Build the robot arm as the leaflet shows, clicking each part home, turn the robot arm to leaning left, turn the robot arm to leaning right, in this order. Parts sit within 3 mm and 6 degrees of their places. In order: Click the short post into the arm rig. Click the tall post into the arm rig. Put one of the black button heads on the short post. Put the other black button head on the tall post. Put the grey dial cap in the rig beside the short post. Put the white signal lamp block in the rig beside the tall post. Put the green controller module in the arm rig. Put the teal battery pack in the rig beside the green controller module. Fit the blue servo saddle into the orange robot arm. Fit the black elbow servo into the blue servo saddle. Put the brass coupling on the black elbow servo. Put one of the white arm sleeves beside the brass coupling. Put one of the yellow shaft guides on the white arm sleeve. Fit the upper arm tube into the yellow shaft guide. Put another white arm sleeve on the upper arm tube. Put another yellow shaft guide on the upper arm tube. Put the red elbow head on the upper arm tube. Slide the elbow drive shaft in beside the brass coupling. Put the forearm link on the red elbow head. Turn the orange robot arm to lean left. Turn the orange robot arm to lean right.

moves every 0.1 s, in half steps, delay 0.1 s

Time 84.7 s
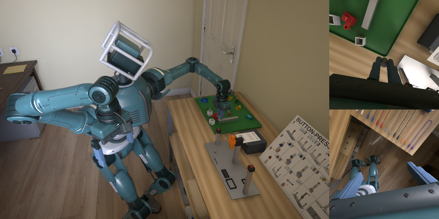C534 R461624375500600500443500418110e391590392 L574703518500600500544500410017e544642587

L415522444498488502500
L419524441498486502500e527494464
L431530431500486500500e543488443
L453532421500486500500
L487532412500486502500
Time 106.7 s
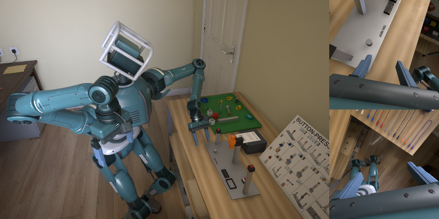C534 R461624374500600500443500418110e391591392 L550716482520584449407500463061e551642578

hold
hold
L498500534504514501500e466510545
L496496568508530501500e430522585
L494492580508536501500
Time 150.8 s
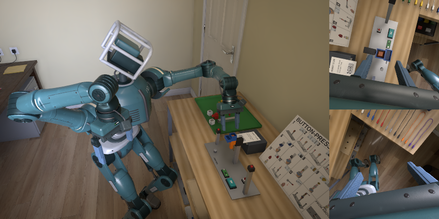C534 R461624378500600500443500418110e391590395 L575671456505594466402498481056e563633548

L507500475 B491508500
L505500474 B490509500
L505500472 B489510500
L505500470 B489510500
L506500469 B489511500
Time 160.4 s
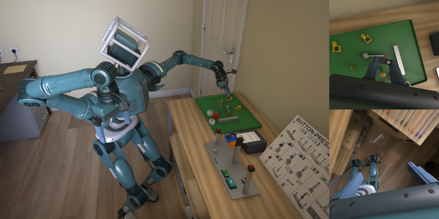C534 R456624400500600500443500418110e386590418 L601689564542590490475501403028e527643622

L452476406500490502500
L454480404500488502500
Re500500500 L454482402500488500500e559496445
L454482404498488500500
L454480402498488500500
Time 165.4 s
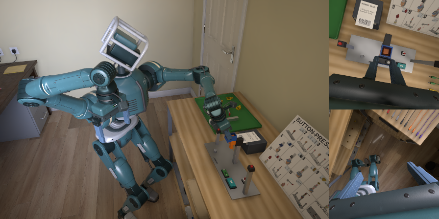C534 R456624400500600500443500418110e386590418 L573678452542591507519499402028e549630523

L500500500502500500500
L500496500
hold
hold
L500496500502500500510
hold
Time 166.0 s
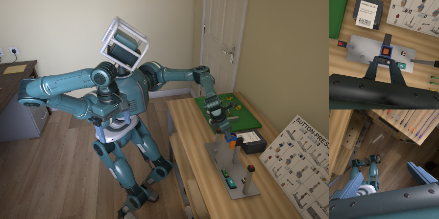C534 R456624400500600500443500418110e386590418 L573678452541591508519500402030e549630523

hold
hold
L496494501
L490478500
L480460496498500500500
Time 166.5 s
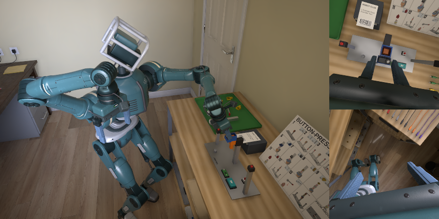C534 R456624400500600500443500418110e386590418 L572676452541591508519500402038e549629522

L474446495
L475452516500502502500
L479476551499506506500
L488506581499508508493
L496528593499508508500
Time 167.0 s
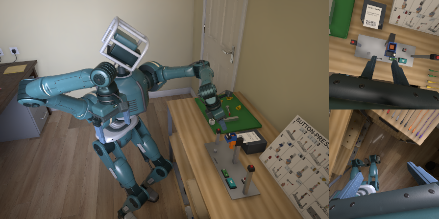C534 R456624400500600500443500418110e386591418 L566667461539592505515499401036e552624532

L499542597501510508500
L501546598500510510500
L503546598500510510500
L505544598501510508500
L507540599501508508500
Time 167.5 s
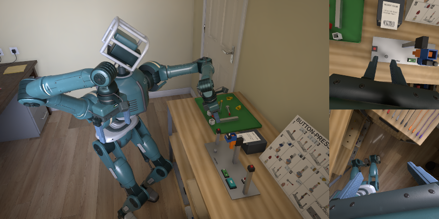C534 R456624400500600500443500418110e386591418 L566678488532595501506499400031e559632562

L511536599503508509500
L517532600503510509500e481516608
L519526601501510508500
L520520601501508508500
L524520602503508509500
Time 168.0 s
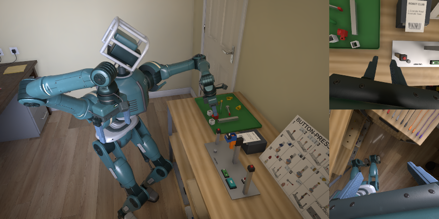C534 R456624400500600500443500418110e386591418 L570686513526597499498499400031e555637586

L527518600503510509500
L527516600501510508500
L527516600501510508500
L527516600503510507500
L528516603503508507500
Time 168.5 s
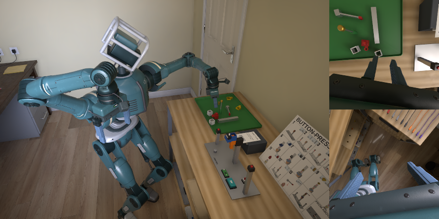C534 R456624400500600500443500418110e386591418 L577690541517598497488499401031e540642610

L526516602503508509500
L526518602503510509500
L527516600501510506500
L528518603503510507500
L527518600503510507500
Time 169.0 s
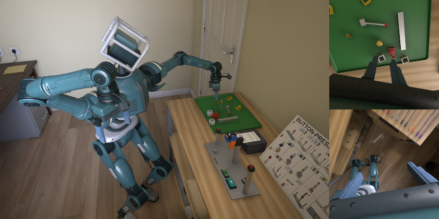C534 R456624400500600500443500418110e386591418 L584695570510599497480499402031e526644623

L529524599503510507500
Re498500500 L532534593503510507500e491508506
L534550581503510507500
L537562568503508507500
L533566553503508507500
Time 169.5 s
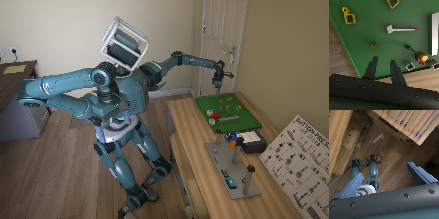C534 R456624400500600500443500418110e386591418 L593707596502600499470499405031e523645625

L527556533503506505500
L518536515504504503500
L507516505
hold
hold
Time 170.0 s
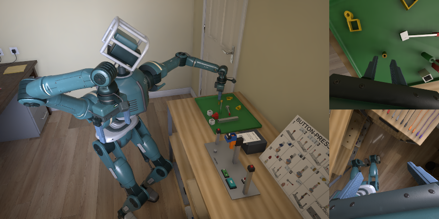C534 R456624400500600500443500418110e386591418 L597715601499600500467500406031e528645622

hold
L500522498498500500500
L501544496
L500546498
L500538498
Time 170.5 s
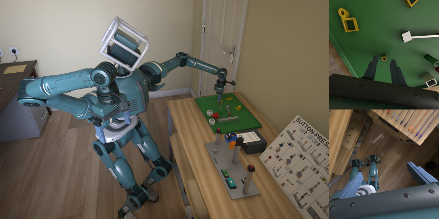C534 R456624400500600500443500418110e386590418 L597722601499600500467499406031e529645621

L498530500
L500522500
L500512500
hold
hold
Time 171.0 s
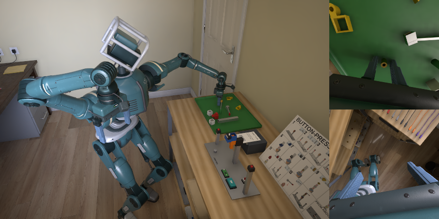C534 R456624400500600500443500418110e386590418 L597728601499600500467500406031e530646620

L500498500500500498469
hold
hold
hold
hold
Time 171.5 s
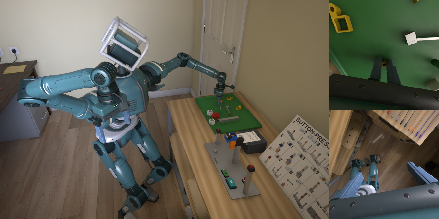C534 R456624400500600500443500418110e386590418 L597727601500600500467500406013e530646620

hold
L500498500
L500480500
L500462500
L500452500
L500454500
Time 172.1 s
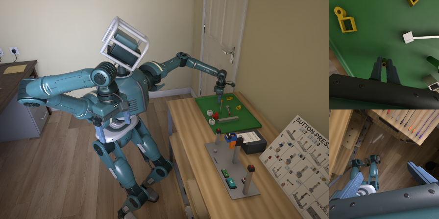C534 R456624400500600500443500418110e386590418 L597720601501600500467500406013e528645622

L500472500
hold
hold
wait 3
L500502500
hold
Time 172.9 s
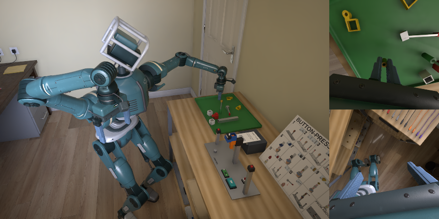C534 R456624400500600500443500418110e386590418 L597717601500600500467500406013e527645622

hold
hold
L487488479
L473476457500502500500
L462464438500506500500
L454456427500510502500
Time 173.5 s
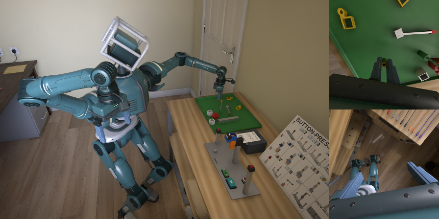C534 R456624400500600500443500418110e386590418 L594715596500600500466500406013e526645623

L449454420500514502500
L448454417500518500500
L448454417500522500500
L448454417498524502500
L450456414498522502500
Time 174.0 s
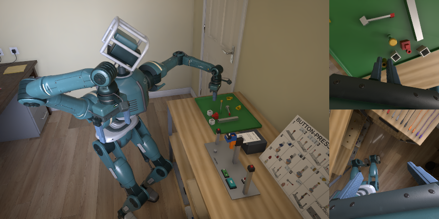C534 R456624400500600500443500418110e386590418 L580701573501600500451500413013e525644623

L455458413500522502500
L460462407500522502500
L464468404500522500500
Re500500500 L471474399500522500500e559486443
L478478398500522502500e560480436
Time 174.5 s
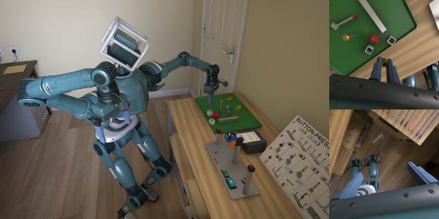C534 R456624400500600500443500418110e386590418 L569691547501600500434500425013e538642613

L484480396498522500500e560482425
L485484394498522500500e558484417
L486484396498522500500e550480413
L488482394498522500500
L494480395500520500500
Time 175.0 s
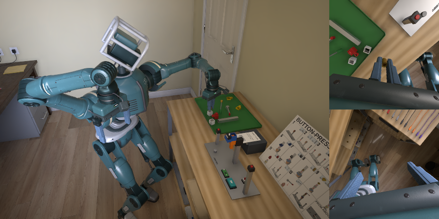C534 R456624400500600500443500418110e386591418 L565686521500600499421500439013e551638595

L498478396500520500500
L502476397498522500500
L507472396498522500500
L510472396498522500500
L514472399498522500500
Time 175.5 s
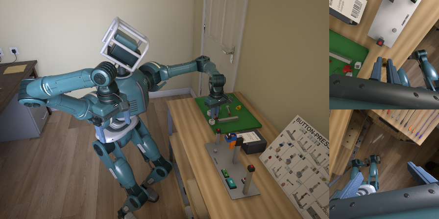C534 R456624400500600500443500418110e386591418 L565679489499600499409499458013e559633561

L516470401498522500500
L516470399498522498500
L516470401498522498500
L515472405500520500500
L514478423500512500500
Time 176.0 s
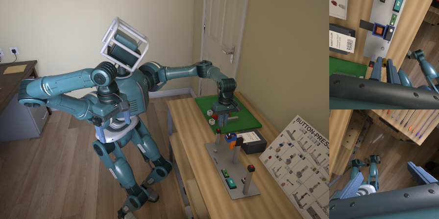C534 R456624400500600500443500418110e386591418 L569671462499600499402498478013e553629532

L512484443498506498500
L509490471
hold
hold
hold
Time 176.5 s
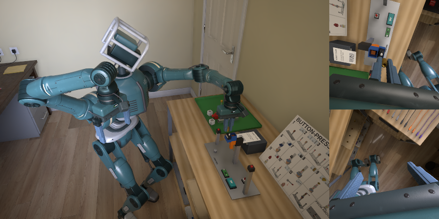C534 R456624400500600500443500418110e386591418 L571668452499600499402499483013e548627522

L509508496500498500500
L518516491500496500500
L514516492
L505508497
hold
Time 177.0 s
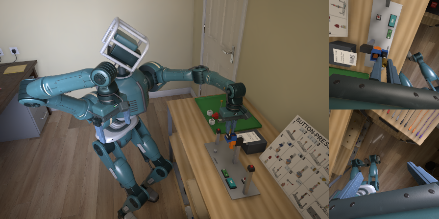C534 R456624400500600500443500418110e386591418 L574671450499600498402499481013e547629520

hold
hold
L500502500
L498504498498502500500
L498506498
L500504500500500500500
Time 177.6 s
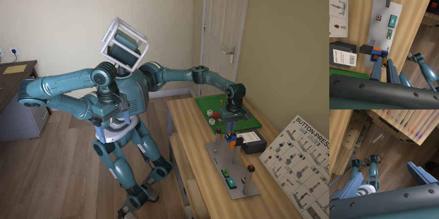C534 R456624400500600500443500418110e386591418 L573671450500600498402499482013e548629521

L500506500
L500506500
hold
hold
L500510500
L500514500
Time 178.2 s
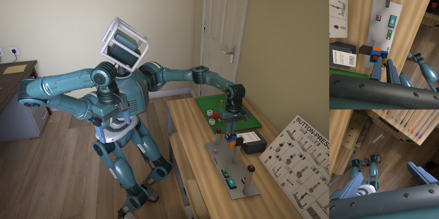C534 R456624400500600500443500418110e386591418 L573672450500600498402499481013e548630521

L500518500
L500522500
L500522500
L500520500
L500522500
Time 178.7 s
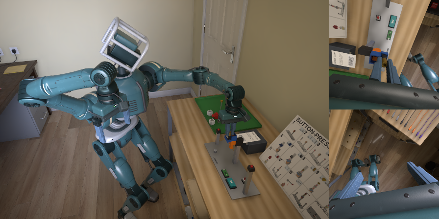C534 R456624400500600500443500418110e386591418 L573673450500600497402500481013e548630521

L500528500
L500530500
hold
hold
hold
L500514500
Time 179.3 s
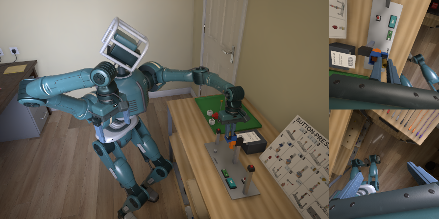C534 R456624400500600500443500418110e386591418 L573674450500600497402500481013e549631522

L500506500
L500502500
L500498500
hold
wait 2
L500498500500500500510
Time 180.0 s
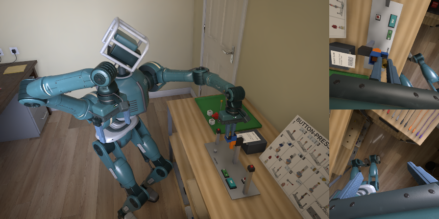C534 R456624400500600500443500418110e386591418 L573674450500600498402499481013e548631521

hold
hold
hold
L500498500
L500484500
L500466500
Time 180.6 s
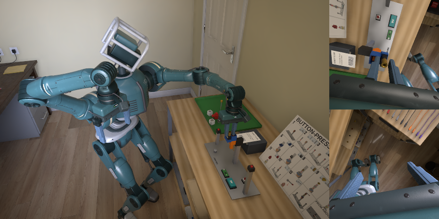C534 R456624400500600500443500418110e386591418 L573673450499600498402499481023e548630521

L500448502
L501440508
L500458536496496499500
L500484569492494499521
L504516590492492499500
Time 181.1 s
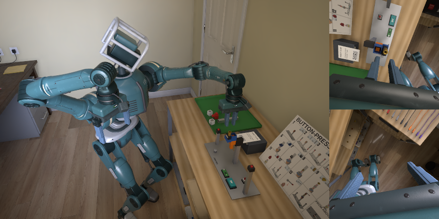C534 R456624400500600500443500418110e386591418 L573661458501600495402499479028e551625530

L503538598494492499500
L499548597494492499500e531524623
L498550599492492499500
L501550598492494499500
L501548598494494499500
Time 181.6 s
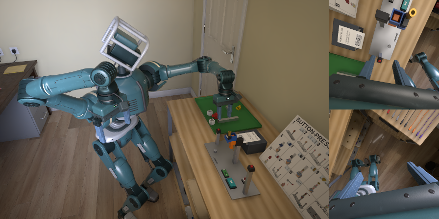C534 R456624400500600500443500418110e386590418 L573672482503599488404500473044e558630557

L501546598494492499500
L501548598494492499500
L499548595494492499500
L499548597494492499500
L501546598494494499500
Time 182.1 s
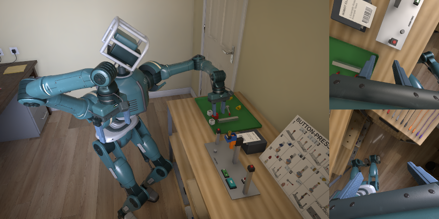C534 R456624400500600500443500418110e386590418 L573685509506598482406500466044e554639588

L501546596492494499500
L499546595492492497500
L499546595494492497500
L501546596494494499500
L501548598494492497500
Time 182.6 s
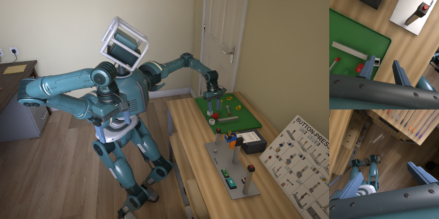C534 R456624400500600500443500418110e386590418 L573698535510597476409500459044e537644614

L501548598494492497500
Re502500500 L501548596494492497500e420502551
L500546593494494497500
L501542587494494497500
L501536575494494497500
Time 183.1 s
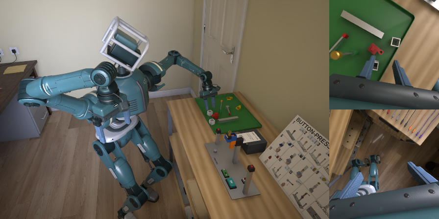C534 R456624400500600500443500418110e386591418 L573711562515595472412500453044e515644629

L501526553496496497500
L499514528
hold
hold
hold
hold
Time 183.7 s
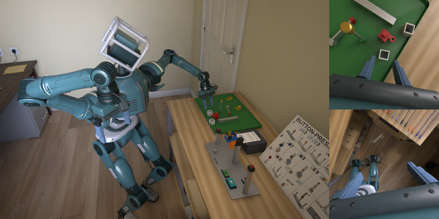C534 R456624400500600500443500418110e386591418 L573715571517594470413500451044e507643632

L505520493500498502500
L510540488
L510542488
L508534489
L506526491
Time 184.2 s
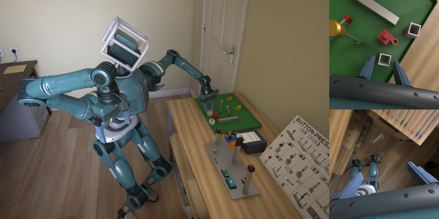C534 R456624400500600500443500418110e386591418 L575723569516594470413499450044e513643630

L503520492
hold
L500502500
hold
L500500500498500500460
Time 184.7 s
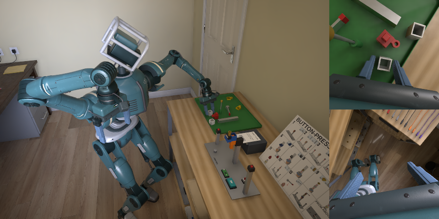C534 R456624400500600500443500418110e386591418 L575726568517594470413500450044e515643629

L500500500498500500460
L500500500500500500462
L500500500
hold
hold
L500490500
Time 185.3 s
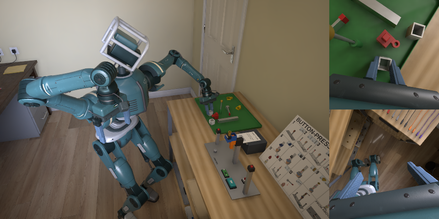C534 R456624400500600500443500418110e386591418 L575726568517594469413499450026e515643629

L500472500
L500456500
L500450500e482506511
L500462500
L500484500
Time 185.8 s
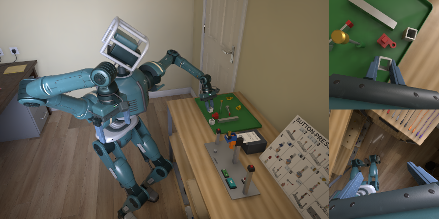C534 R456624400500600500443500418110e386591418 L575718568517594470413499450026e511644631

hold
hold
L499482482
L498464463500498500500
L500446445500490500500
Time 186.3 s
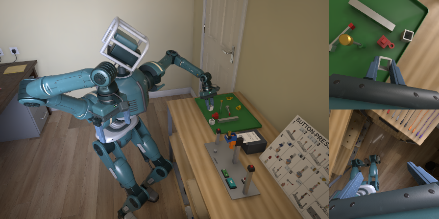C534 R456624400500600500443500418110e386591418 L575713565517594469413499450026e512644630

L499434435500480500500
L498430431500474500500
L499430429500470500500
L499428427500470500500
L499430427498470500500
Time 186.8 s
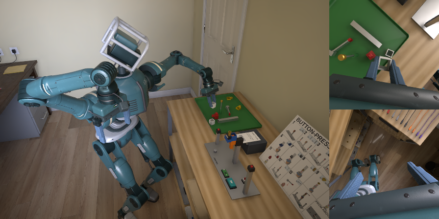C534 R456624400500600500443500418110e386591418 L575697549522594473424499435026e521644626

L499428427498470500500
L497430426500470502500
L499436425500470502500e570478427
L502442419498470500500
L505448416498470500500
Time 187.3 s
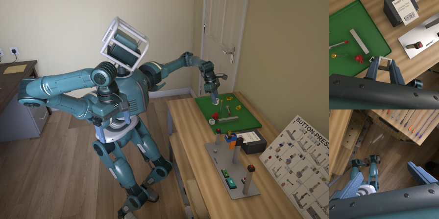C534 R456624400500600500443500418110e386591418 L575677529528594480446499416026e540641610

L508456412500470500500
L511464406500470500500
L511470404498470500500
L511476402498470500500e528468389
L511484404498470498500
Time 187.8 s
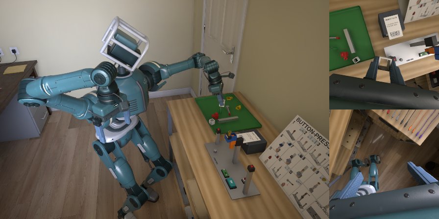C534 R456624400500600500443500418110e386590418 L577666504533594489472498404026e555634582

L512490401498470498500
L512500401498472500500
L510510400500472500500
L509516402498472500500
L509522406498472498500
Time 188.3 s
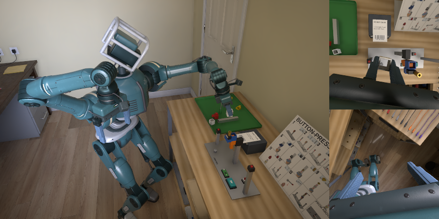C534 R456624400500600500443500418110e386591418 L580664476535594499500499400026e557628550

L510526412498476498500
L509522428498486500500
L506516446498494500500
L505510472
hold
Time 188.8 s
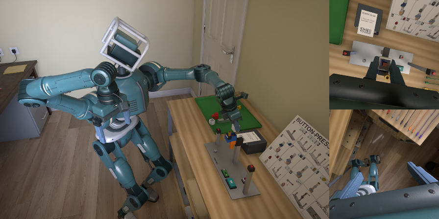C534 R456624400500600500443500418110e386591418 L582670455535594504518498402026e551630526

L502500500500500500500
hold
hold
L488508498502500500500
L478516496502498502500
